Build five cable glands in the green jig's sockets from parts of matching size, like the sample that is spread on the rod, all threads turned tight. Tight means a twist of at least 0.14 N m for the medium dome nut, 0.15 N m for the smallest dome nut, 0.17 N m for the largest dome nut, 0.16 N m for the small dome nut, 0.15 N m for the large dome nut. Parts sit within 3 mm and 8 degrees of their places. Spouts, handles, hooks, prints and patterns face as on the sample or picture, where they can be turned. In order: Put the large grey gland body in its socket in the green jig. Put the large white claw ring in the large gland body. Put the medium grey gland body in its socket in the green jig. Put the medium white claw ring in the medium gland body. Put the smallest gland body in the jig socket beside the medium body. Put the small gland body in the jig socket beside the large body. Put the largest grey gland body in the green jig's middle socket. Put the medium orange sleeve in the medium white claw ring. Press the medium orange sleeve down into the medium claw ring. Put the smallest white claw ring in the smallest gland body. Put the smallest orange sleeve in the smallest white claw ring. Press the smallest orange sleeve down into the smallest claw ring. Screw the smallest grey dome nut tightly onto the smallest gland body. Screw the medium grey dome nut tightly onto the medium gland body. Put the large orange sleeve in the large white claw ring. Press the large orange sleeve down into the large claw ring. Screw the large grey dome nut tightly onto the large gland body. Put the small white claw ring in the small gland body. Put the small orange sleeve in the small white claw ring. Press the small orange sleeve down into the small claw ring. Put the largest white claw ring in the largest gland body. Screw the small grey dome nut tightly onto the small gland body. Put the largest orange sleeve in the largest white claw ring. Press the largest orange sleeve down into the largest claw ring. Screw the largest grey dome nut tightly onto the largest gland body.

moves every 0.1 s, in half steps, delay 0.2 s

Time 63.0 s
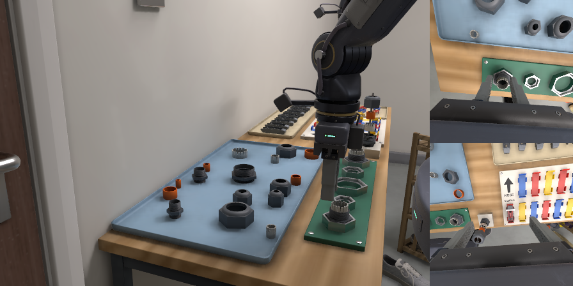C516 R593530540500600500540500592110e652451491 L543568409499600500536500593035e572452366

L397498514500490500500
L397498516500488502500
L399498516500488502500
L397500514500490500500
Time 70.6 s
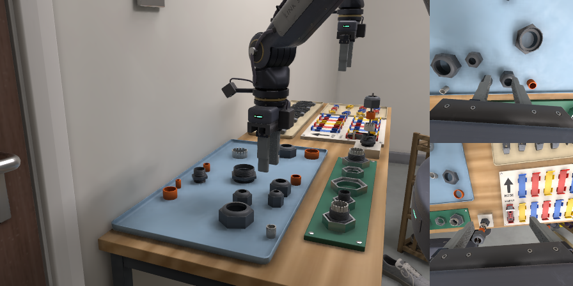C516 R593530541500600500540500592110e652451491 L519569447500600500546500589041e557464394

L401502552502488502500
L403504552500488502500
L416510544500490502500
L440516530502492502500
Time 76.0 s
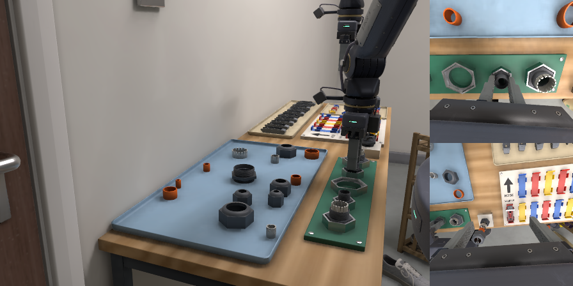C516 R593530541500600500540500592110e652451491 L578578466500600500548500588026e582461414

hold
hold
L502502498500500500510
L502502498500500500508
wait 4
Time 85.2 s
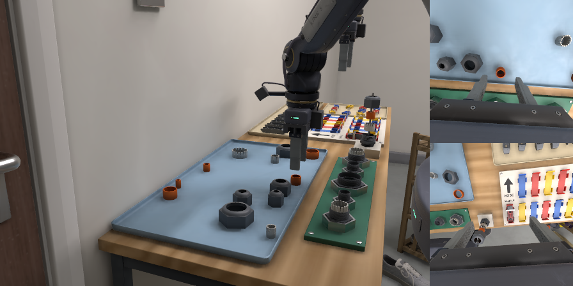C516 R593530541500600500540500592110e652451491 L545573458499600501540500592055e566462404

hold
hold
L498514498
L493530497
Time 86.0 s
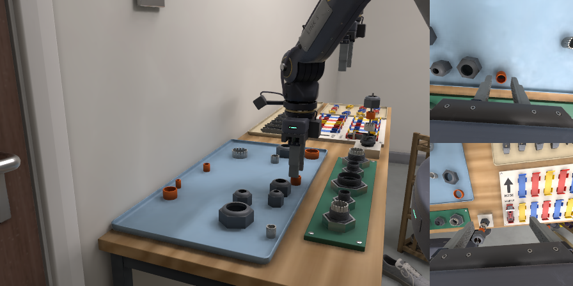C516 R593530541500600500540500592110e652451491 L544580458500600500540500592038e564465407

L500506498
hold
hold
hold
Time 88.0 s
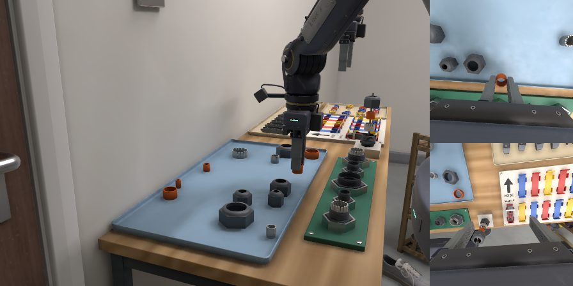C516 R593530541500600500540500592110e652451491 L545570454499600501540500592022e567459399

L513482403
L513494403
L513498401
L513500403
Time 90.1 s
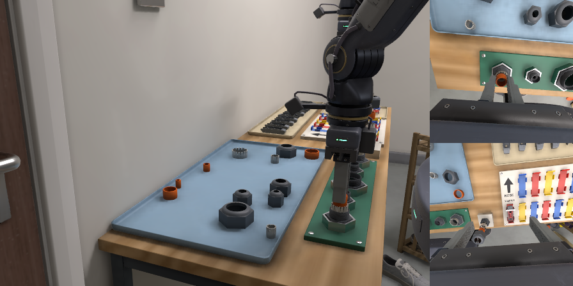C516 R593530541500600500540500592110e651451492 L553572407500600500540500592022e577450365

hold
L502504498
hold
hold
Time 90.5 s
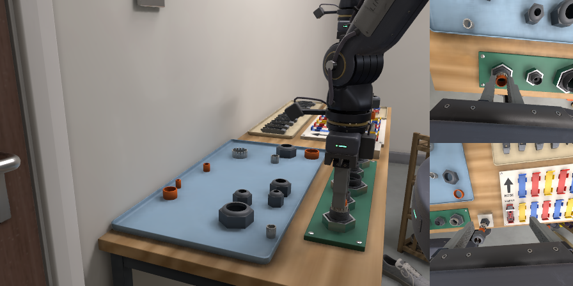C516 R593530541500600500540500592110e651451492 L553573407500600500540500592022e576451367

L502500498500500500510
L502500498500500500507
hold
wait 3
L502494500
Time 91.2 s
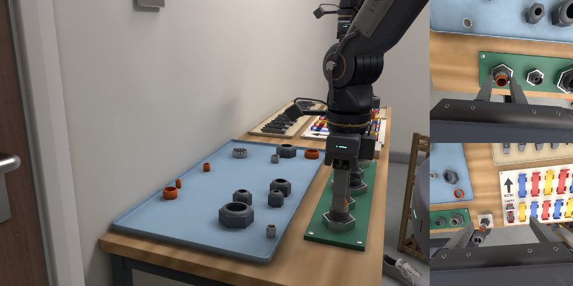C516 R593530541500600500540500592110e651451492 L553573407500600500540500592029e576451367

L502484500
L502482500
L502488498
hold
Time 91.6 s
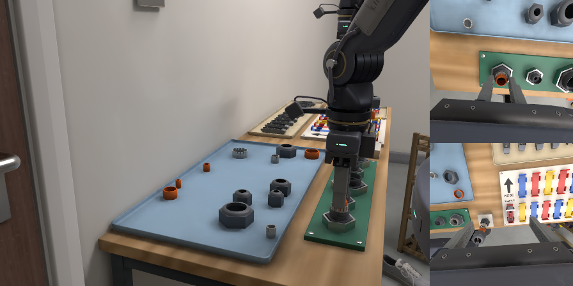C516 R593530541500600500540500592110e652451491 L553571407500600500540500592029e577450365

hold
L500500500500500500485
hold
L502498498
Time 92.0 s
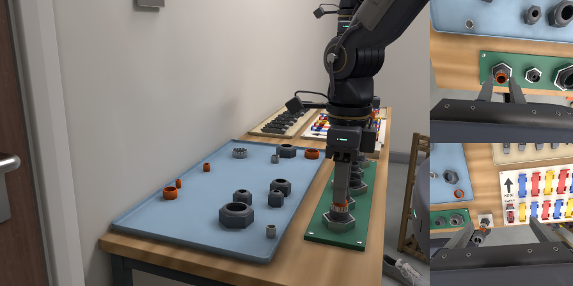C516 R593530541500600500540500592110e651451492 L553570407500600500540500592029e577450365

hold
hold
hold
L502502500
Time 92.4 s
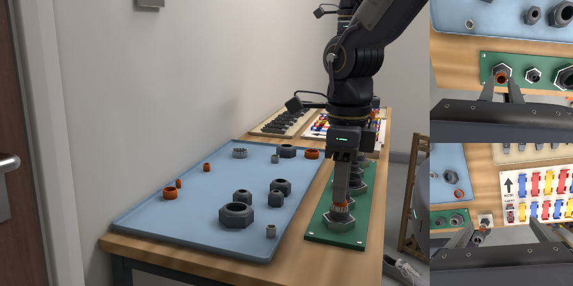C516 R593530541500600500540500592110e651451492 L553570407500600500540500592014e577450364

L502508498
L502512498
L502516498
L502516500
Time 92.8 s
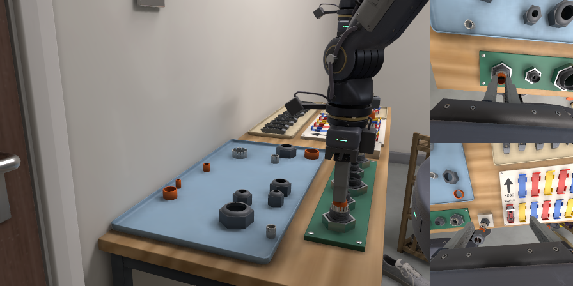C516 R593530541500600500540500592110e651451492 L553571407500600500540500592014e576450366

L502510498
L502506498
hold
hold
L491488495
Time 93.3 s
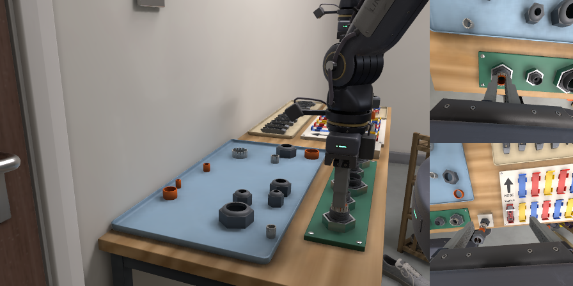C516 R593530541500600500540500592110e651451492 L553573407500600500540500592014e575451367

L472470492500500500516
L439470485
L409482478
L394498472
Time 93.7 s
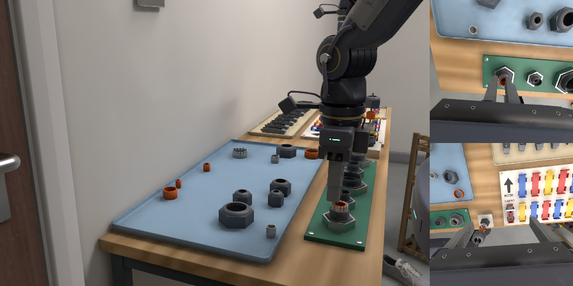C516 R593530540500600500540500592110e651451492 L543568405500600500540500592014e576451364

L399510474
L424524482
L458532488
L483522495
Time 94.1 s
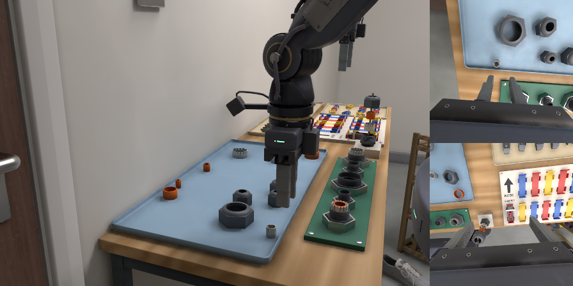C516 R593530540500600500540500592110e652451491 L524572400500600500540500592030e566454367

hold
hold
hold
hold
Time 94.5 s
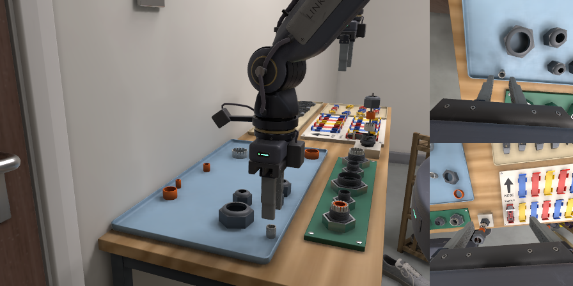C516 R593530540500600500540500592110e652451491 L523574400500600500540500592030e564456368

hold
hold
L500498500
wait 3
L502516500
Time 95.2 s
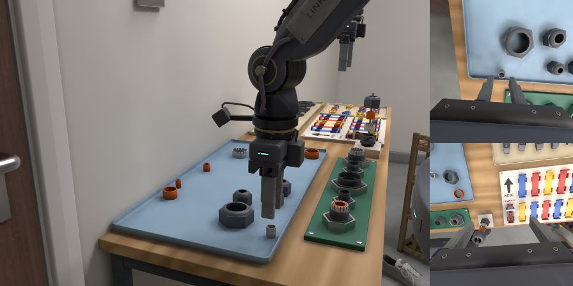C516 R593530540500600500540500592110e652451491 L523574400500600500540500592030e564456368

L502532500
L502532500
L502524500
L502516498
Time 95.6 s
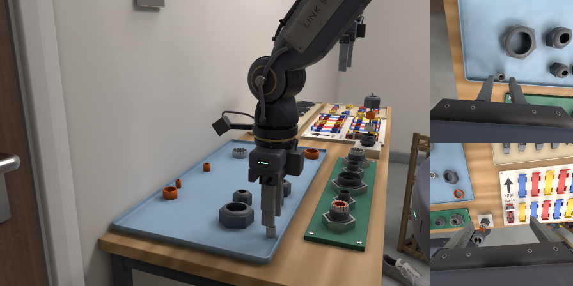C516 R593530541500600500540500592110e652451491 L523579400500600500540500592030e560458371

L502510498500500500482
L502506500
L500504500
hold
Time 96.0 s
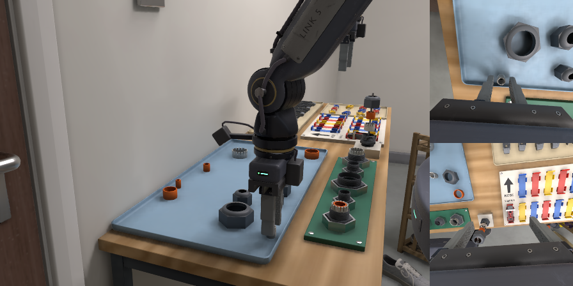C516 R593530540500600500540500592110e652451491 L523582400500600500540500592030e558459372

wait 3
L502498498500500500495
hold
L502500500
L502500500
hold
L502496498
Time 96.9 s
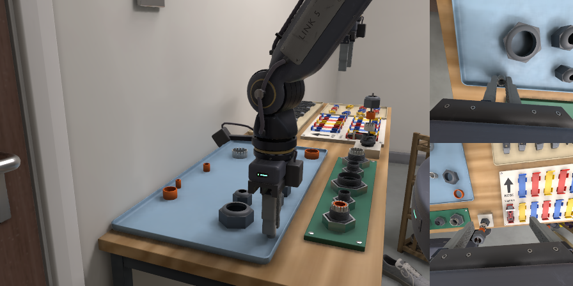C516 R593530540500600500540500592110e652451491 L523582400500600500540500592016e558459373

L502478498
L504458501
L523440515
L543434530
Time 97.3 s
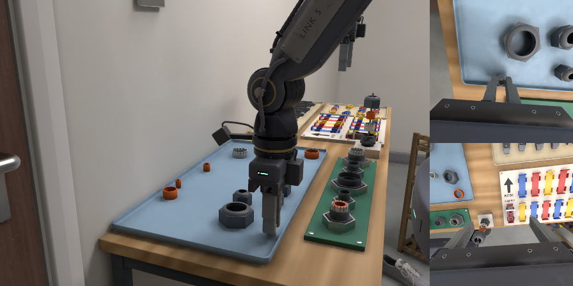C516 R593530540500600500540500592110e652451491 L523577400500600500540500592016e561457371

L565450542
L577474551
L582488556
L587496561
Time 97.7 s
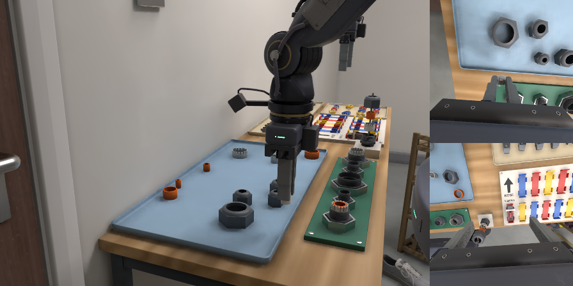C516 R593530540500600500540500592110e652451491 L536567409500600500540500592016e572452368

L584504558
L579508554
L563510541
L541512526
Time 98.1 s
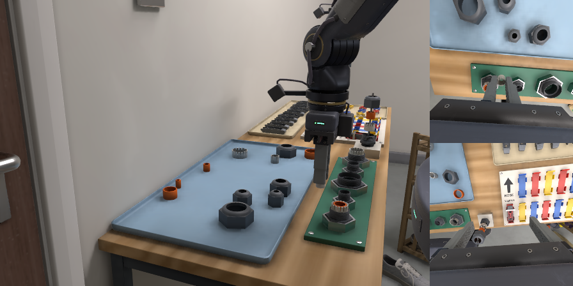C516 R593530541500600500540500592110e652451491 L552567421500600499540501592016e575451375

L520510511
hold
hold
L500498498
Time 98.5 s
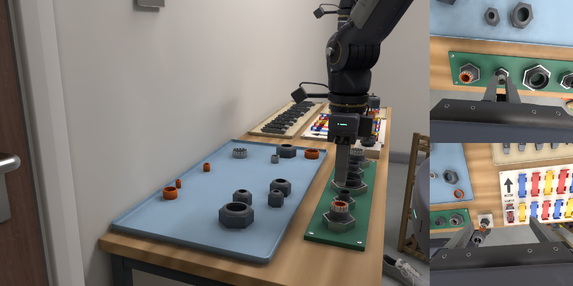C516 R593530541500600500540500592110e651451492 L559570426500600500540500592016e576451379

hold
hold
L507506495
L515510492
L511512492
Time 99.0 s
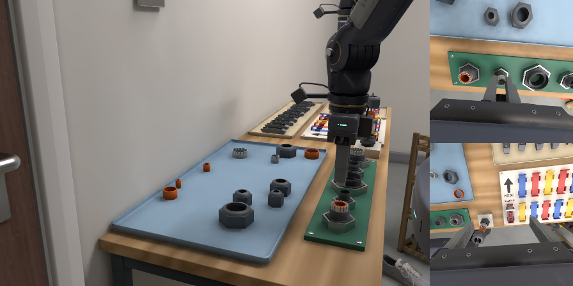C516 R593530541500600500540500592110e652451491 L559570426500600500540500592016e576451379

L503510495
L502510498
L502512498
L502512498
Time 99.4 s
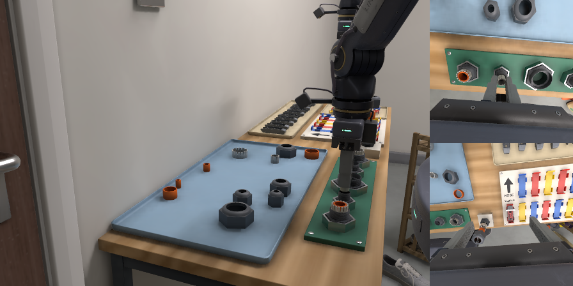C516 R593530541500600500540500592110e651451492 L561572425500600500540500592016e575451380

L502512498
hold
hold
hold
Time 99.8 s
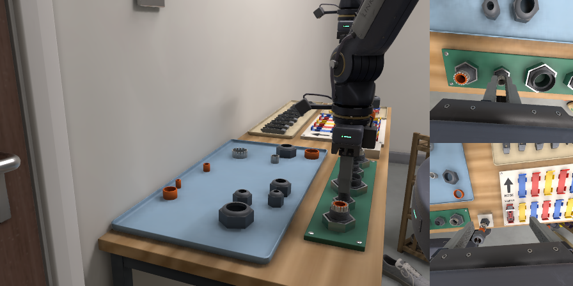C516 R593530541500600500540500592110e652451491 L561575425500600500540500592016e574452383

L500500498500500500510
L500500498500500500508
hold
hold
L500488500
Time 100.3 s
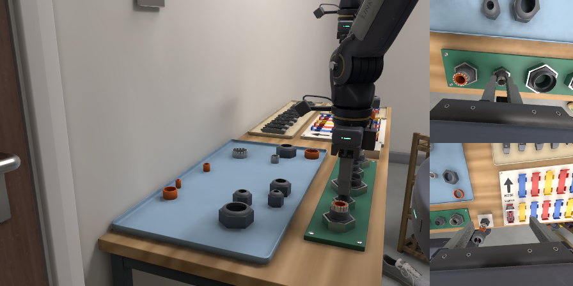C516 R593530541500600500540500592110e652451491 L561575425500600500540500592026e574452383

L494468501
L469460509502500502500
L434468521503500504500
L408482531503500506500
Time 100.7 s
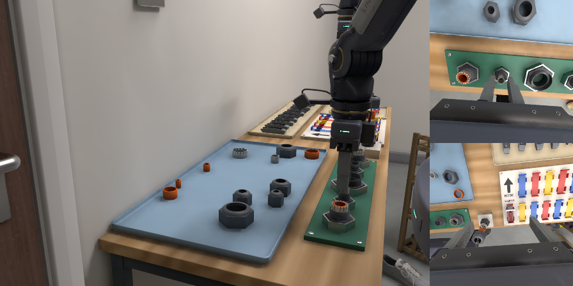C516 R593530541500600500540500592110e652451491 L558570426500600500540500592024e575451379

L400492534503500508503
L398496534503500508500
L398498534503500508500
L400498534503500508500
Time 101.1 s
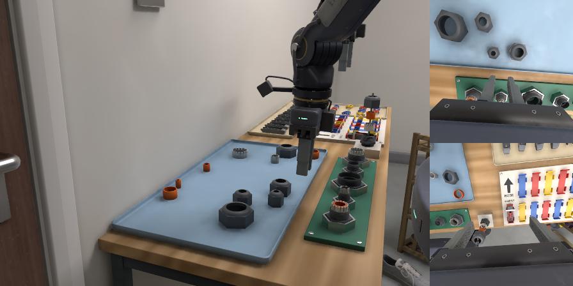C516 R593530541500600500540500592110e652451491 L534567434495600503540500592027e568454383

L400498534504498510500
L400498534504498510500
L398500534504500510500
L398500534503500508500
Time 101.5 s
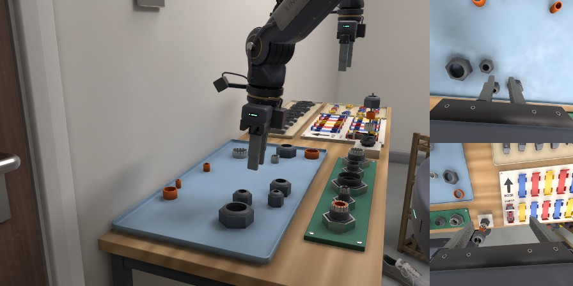C516 R593530541500600500540500592110e652451491 L512567442489599505539500592027e559461390

L398502534505500507500
L402506532505500507500
L404510531503500508500
L421516527503500508500
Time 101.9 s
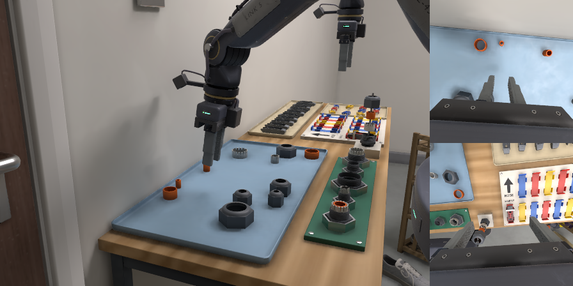C516 R593530541500600500540500592110e652451491 L492568449485599507539500592027e549471397

L446522519503500506500
L471520509503500504500
hold
L498500500
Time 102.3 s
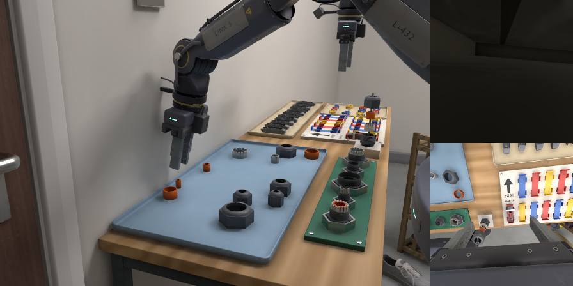C516 R593530540500600500540500592110e652451491 L479573453481598509540500592027e542480401

hold
hold
L500518500
L500534502
L500540500
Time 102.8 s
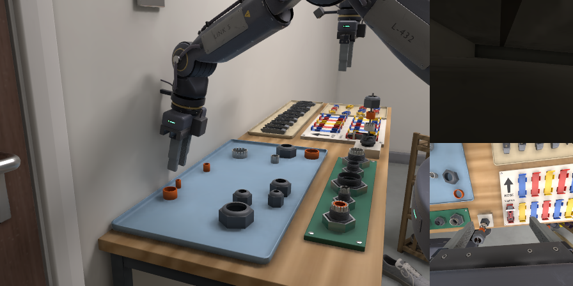C516 R593530540500600500540500592110e652451491 L479574453480598509540499592027e542481402

L500530498
L500524498
L500516498498500498482
L500508498
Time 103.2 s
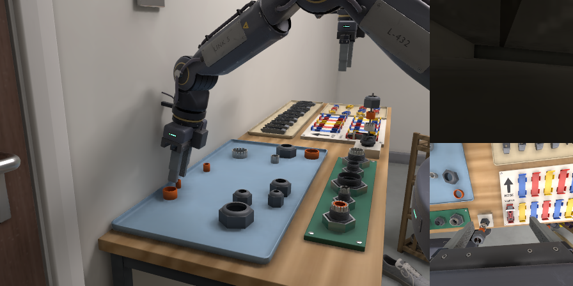C516 R593530541500600500540500592110e652451491 L479580454480598509540500592027e541483403

hold
L502502498
hold
L502502498499500496497
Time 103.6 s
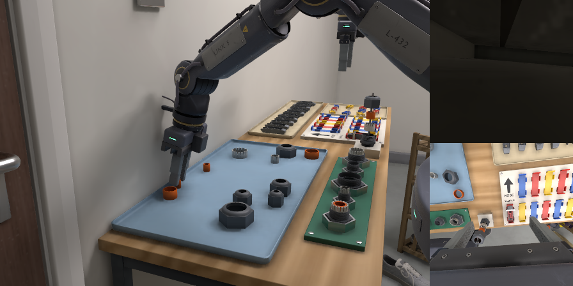C516 R593530541500600500540500592110e652451491 L478581454479597509540500592011e541484404

hold
L500502498499500496497
L500502498499500496497
L500502498499500496497
L500502498499500496497
L500502498499500496497
L500498498499500496497
L500478498499500496497
L506454497499500496497
L525426490500500498497
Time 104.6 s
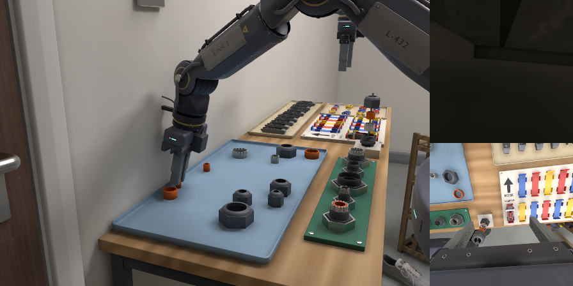C516 R593530541500600500540500592110e652451491 L479581454480598508540500592011e541483403

L553420479500500498497
L580442471500500500497
L598468464500500500497
L605488461500500498497
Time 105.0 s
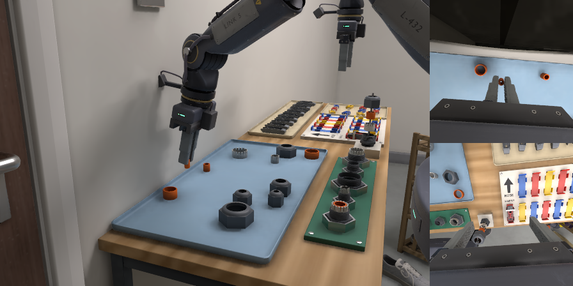C516 R593530541500600500540500592110e652451491 L491566449480598509540500592011e549471397

L605496461500500498497
L606498463498500498497
L603498461498500500497
L605500461500500500497
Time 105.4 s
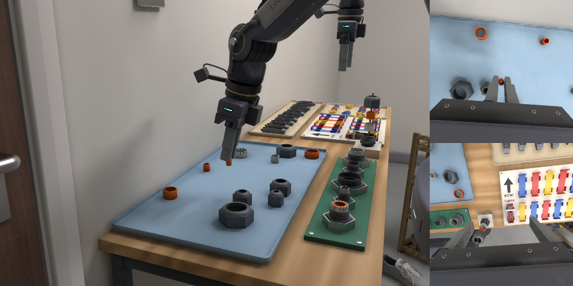C516 R593530541500600500540500592110e652451491 L511565442481598509539500592011e562459390

L605500461500500498497
L607500461500500498497
L604500463500500500497
L604502463500500500497
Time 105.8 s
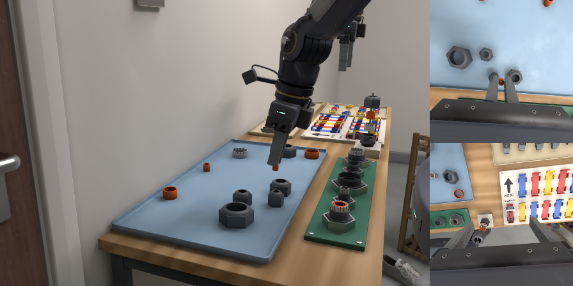C516 R593530541500600500540500592110e652451491 L534565434481598509539500592011e574452382

L600504464500500498497
L578508469500500498497
L553510479500500500497
L529506489500500500497
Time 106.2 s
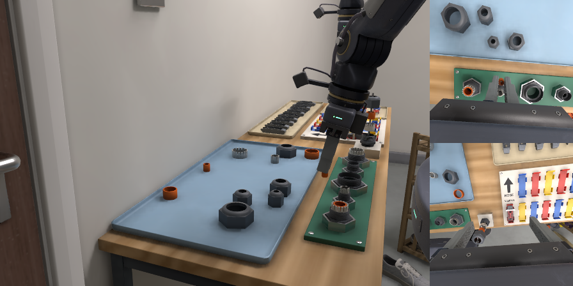C516 R593530540500600500540500592110e651451492 L554566427481598509539500592011e584448376

L510500496500500498497
L502500498500500498497
L500500498500500500497
L500500498500500500497
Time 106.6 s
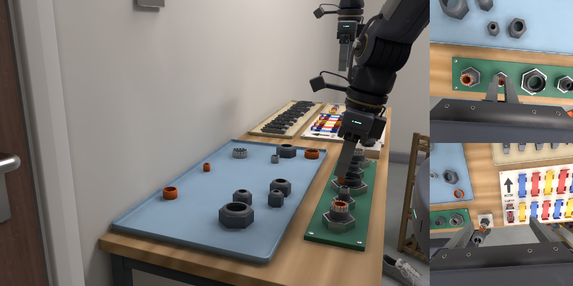C516 R593530541500600500540500592110e651451492 L558567426481598509539499592011e585448375

L502500498500500500497
L509502494500502502497
L515506492501502504497
L511508494501500504497
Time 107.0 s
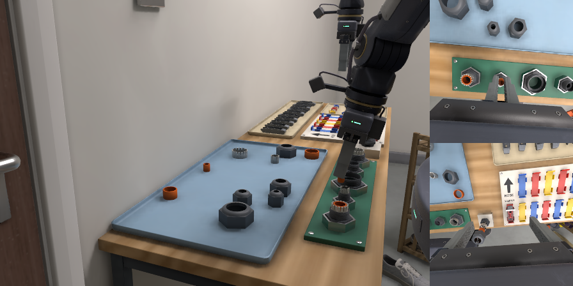C516 R593530541500600500540500592110e651451492 L559568426480598509540500592011e586448376

L505508495500498502497
L502510498500500500497
L502514498500500500497
L502516498500500500504
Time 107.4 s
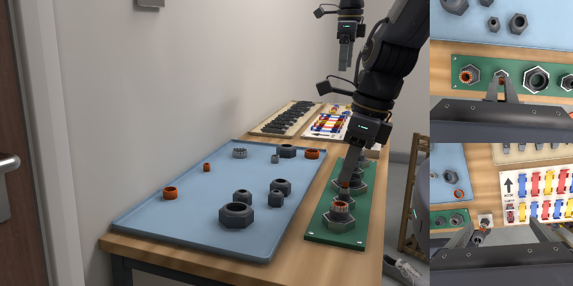C516 R593530541500600500540500592110e651451492 L560569425479597509540500592011e587448378

L502514498
hold
L502504498
hold
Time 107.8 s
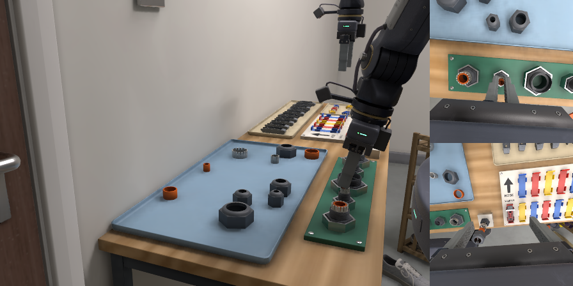C516 R593530541500600500540500592110e651451492 L560572425479597509540500592011e586448381

hold
L502500498500500500510
L502500498500500500507
hold
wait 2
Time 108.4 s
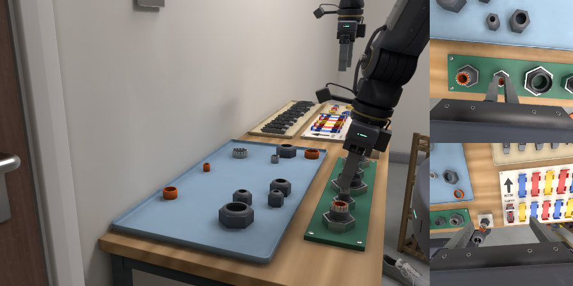C516 R593530541500600500540500592110e651451492 L560572425479597509540501592018e586448382

L500500498
L500498498500500498500
L502492498496500490500
L502488498493500483500
